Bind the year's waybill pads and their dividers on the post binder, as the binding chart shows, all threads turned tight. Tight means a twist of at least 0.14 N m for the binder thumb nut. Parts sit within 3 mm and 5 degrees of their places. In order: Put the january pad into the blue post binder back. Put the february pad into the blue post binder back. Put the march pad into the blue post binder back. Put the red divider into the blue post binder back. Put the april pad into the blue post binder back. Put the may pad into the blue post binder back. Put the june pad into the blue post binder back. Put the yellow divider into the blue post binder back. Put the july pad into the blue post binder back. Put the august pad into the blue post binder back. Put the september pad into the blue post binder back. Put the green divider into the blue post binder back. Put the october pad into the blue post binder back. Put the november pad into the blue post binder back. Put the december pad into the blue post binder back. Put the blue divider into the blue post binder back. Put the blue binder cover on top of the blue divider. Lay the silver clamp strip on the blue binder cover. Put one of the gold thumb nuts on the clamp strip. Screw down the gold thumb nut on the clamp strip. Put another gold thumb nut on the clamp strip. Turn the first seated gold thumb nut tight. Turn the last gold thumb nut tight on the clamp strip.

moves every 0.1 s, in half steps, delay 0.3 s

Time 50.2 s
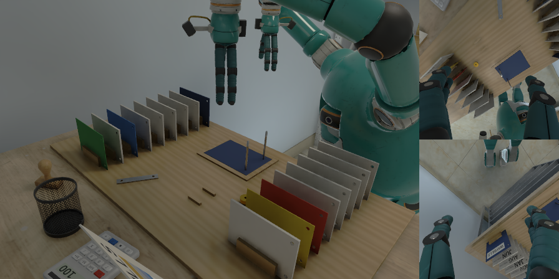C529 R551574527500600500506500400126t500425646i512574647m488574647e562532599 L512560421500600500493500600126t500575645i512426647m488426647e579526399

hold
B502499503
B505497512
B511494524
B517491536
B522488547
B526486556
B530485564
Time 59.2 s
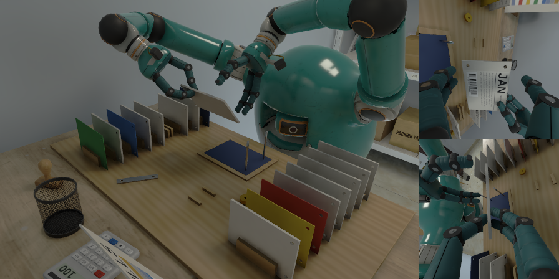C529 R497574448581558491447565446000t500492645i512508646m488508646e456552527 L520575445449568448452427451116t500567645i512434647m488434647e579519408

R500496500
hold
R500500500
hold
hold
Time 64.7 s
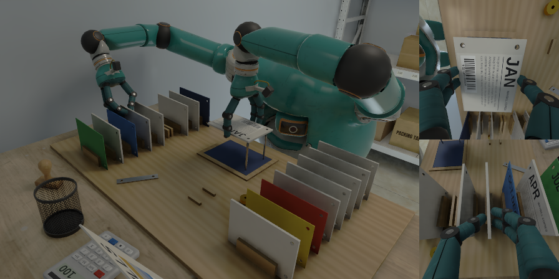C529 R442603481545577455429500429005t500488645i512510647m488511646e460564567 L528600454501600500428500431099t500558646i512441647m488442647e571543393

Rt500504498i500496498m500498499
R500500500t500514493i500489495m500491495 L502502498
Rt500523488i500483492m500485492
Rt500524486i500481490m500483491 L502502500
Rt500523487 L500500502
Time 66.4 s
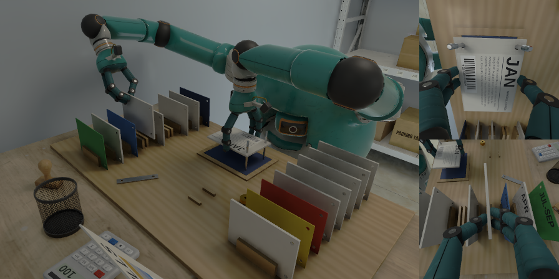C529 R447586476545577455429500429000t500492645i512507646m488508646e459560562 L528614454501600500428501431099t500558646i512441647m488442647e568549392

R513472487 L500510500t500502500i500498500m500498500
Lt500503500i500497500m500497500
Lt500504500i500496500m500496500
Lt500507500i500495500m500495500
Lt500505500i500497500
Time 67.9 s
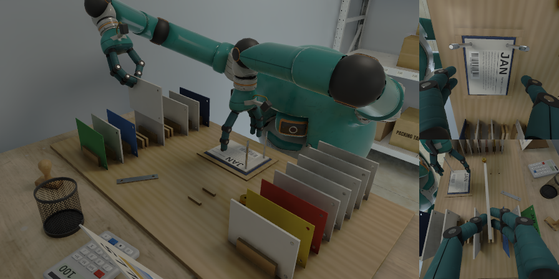C529 R451579472546577455429500429000t500492644i512507646m488508646e459559561 L528604454499600498428498431115t500567645i512435646m488434646e571542393

L489460489474500528500
R504490494 L489466489474500528500e516458525
R526446474 L489470487472498528500e514460527
R543422461502500500500 L489470487472498528500e512466527
R557422454506500494500 L489472489474500528500e510470525
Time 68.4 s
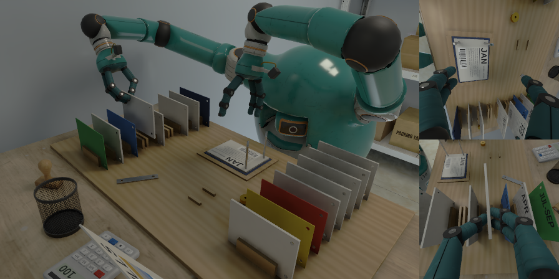C529 R445591478546577455429500429000t500492644i512507646m488508646e460561564 L525586451476594476433467434116t500567645i512434646m488434646e576528400

R565438449511500487500 L489470489474500528500
R573470451519500481500 L489472489474498526500
R579498455524498474500e488496443 L491478491479498521500
R579510459528498472500e490498443 L496488496489500511500
R577510459528500472500e492500444
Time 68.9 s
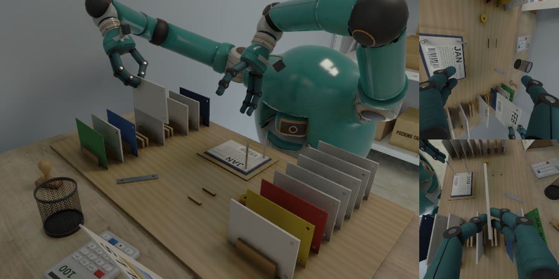C529 R459573467550576459430509430000t500492644i512507646m488508646e456558552 L521577447454576454447435446116t500567645i512434646m488434646e579520407

R577510457526500472500
R579508457526500474500
R583502454528500474500
R583496454526500474500
R575492459522500476500
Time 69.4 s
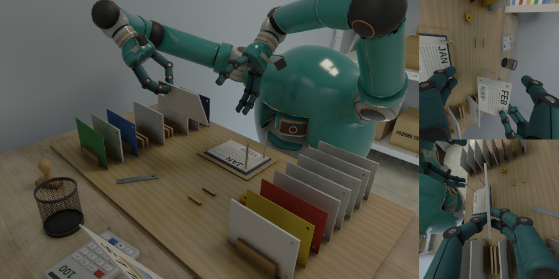C529 R481575455570569479437544436000t500492644i512507646m488508646e454559535 L520575445449569448452427451116t500567645i512434646m488434646e579519408

R558490468517500481500e503514450
R529492484e500514474
hold
hold
hold
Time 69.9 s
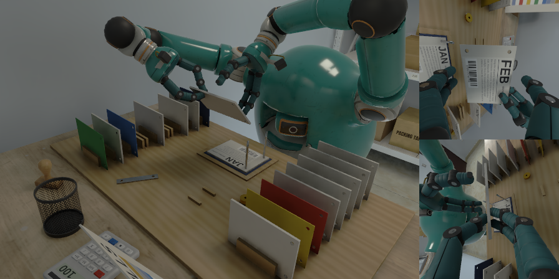C529 R501574445582556493449568448000t500492644i512507646m488508646e454562521 L520575445449569448452427451116t500567645i512434646m488434646e579519408

hold
hold
R500500500
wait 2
L494506498500496498500
L488514495502492496500
L483522489
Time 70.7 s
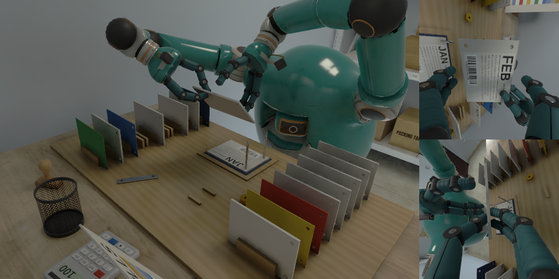C529 R501573445582556492449568448000t500492644i512507646m488508646e454562521 L520575445449569448452427451116t500567645i512434646m488434646e579519408

L483524485t500495500i500505500m500505500
L491516489t500487500i500513500m500512500
Ri500481491m500482491 Lm500512500
Lt500496501i500504501m500503501
Lt500489502i500508502m500507502
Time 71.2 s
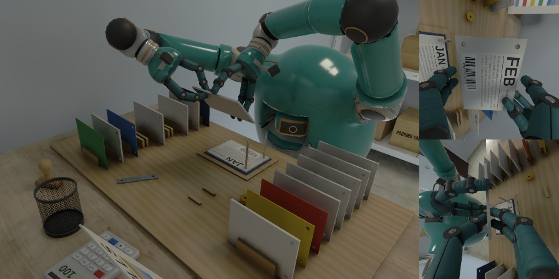C529 R501573445582556492449568448000t500492644i512507646m488508646e454562521 L517580443452570447452429449106t500562645i512439646m488439647e576522408

Lt500481502i500514502m500513502
Lt500480502i500515502m500515502
Lt500478501i500518501m500517501
Lt500478500
hold
hold
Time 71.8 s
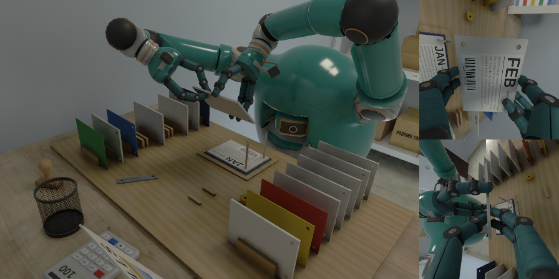C529 R501573445582556492449568448000t500492645i512507646m488508646e454562521 L517580443452570447452428449099t500558646i512442647m488442647e576522408

Rt500512494i500490496m500491496
R498498500t500501500i500499500m500499500e498512498
Rt500498500i500501500m500501500e498514496
R496498500t500497500i500503500m500503500
R492494501t500497499i500504499m500504499
R482488503t500501499i500499499m500499499 L500500502502500498500
R469482514500498506500t500493500i500508500m500507500 L505508508509500491500
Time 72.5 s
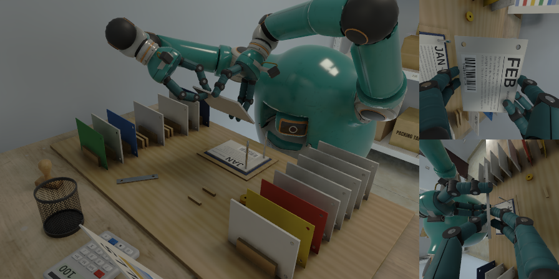C529 R500573445582556492449568448004t500489645i512510647m488510646e454563520 L517580443452570447452428449099t500558646i512442647m488442647e576522408

R458482529499498516500t500495501i500506500m500505501 L507518516519500483500
R465494546496496526500t500486501i500514500m500514501 L509526519524502476500
R476508560494494534500t500496500i500505500m500505500 L509528521528502474500
R482514563497492538500t500490500i500510500m500511500 L509528521528502474500
R482516563497492538500t500497500i500504500m500504500 L510528523528502474500
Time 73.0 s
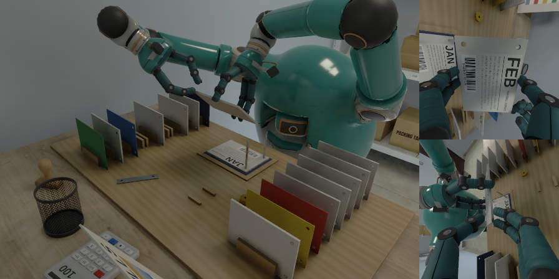C529 R492570451576565492442561446019t500482645i512517646m488517646e454560524 L518584446461581456444441441099t500558646i512442647m488442647e575525405

R482516563497492538500t500488500i500511500m500511500 L512530523528502474500
R482514563496492536500t500496500i500504500m500504500 L510530523528502474500
R486512553496494530500t500489500i500511500m500511500 L509530521528500474500
R491510541498496524500t500484500i500516500m500516500 L509530521528500474500
R496506522499496514500t500477500i500523500m500523500 L509526517525502478500e491530487
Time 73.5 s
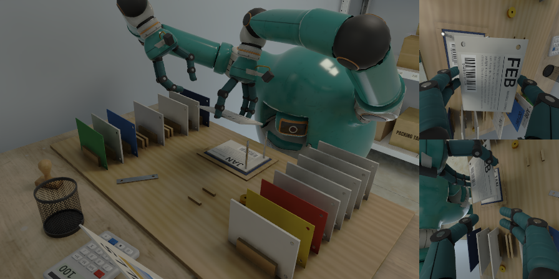C529 R487575469549587494429536439043t500469645i512529647m488529646e455556540 L522592453483597481432474431099t500558646i512442647m488442647e571534400

Rt500474500i500527500m500527500 L507520514521502483500
R500500500t500480500i500522500m500522500 L505512508511500489500
Rt500487500i500515500m500515500
Rt500491499i500507499
hold
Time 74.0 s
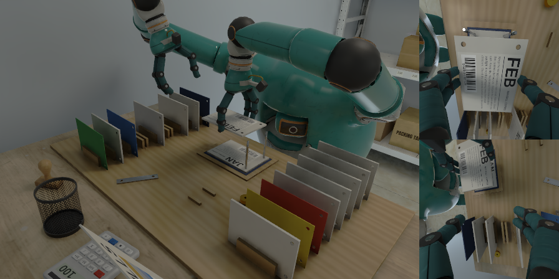C529 R485576474539592494427526437101t500441646i512559647m488559647e456555545 L524598458501600501430501429099t500558646i512442647m488442647e568541397

hold
Rt500499500i500501500
hold
Rt500501500
hold
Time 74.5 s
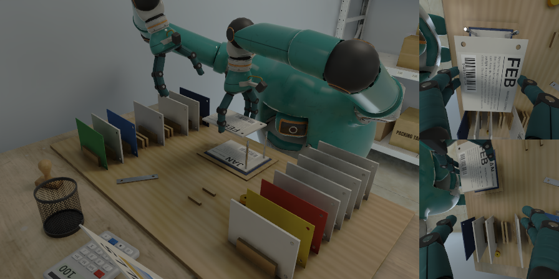C529 R485576474539592494427527437117t500432645i512566646m488566647e456555545 L524598458501600501430501429099t500558646i512442647m488442647e568541397

hold
L515502487
L526506476
L519508481
L506506494
L500508500500502500500
L500508502
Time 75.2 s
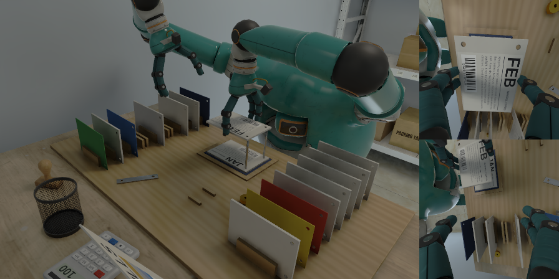C529 R485576474539592494427527437116t500433645i512566647m488566647e456555545 L528599454501600501430501429099t500558646i512442647m488442647e572542393

hold
L500502500
hold
L500502500
L500502498
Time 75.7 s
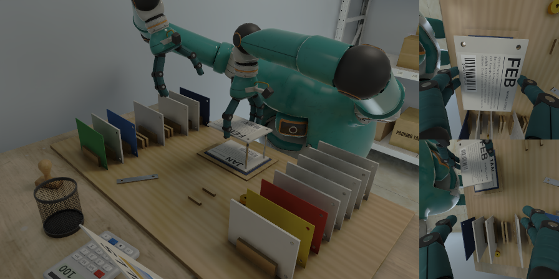C529 R485576474539592494427527437116t500433645i512566647m488566647e456555545 L528601454501600501429501429099t500558646i512442647m488442647e571543393

L502502500
L502502502
L500502502
hold
L498500500
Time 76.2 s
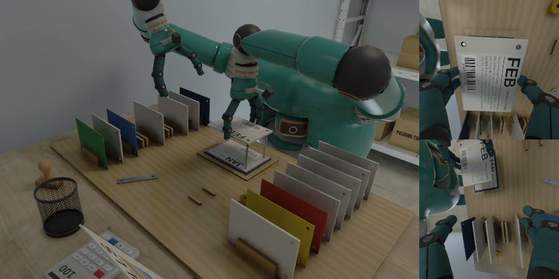C529 R485576474539592494427527437116t500433645i512566647m488566647e456555545 L528601454501600501429501429099t500559646i512442647m488442647e571543393

hold
hold
L500518500
L500538500
L500554500
L500558500
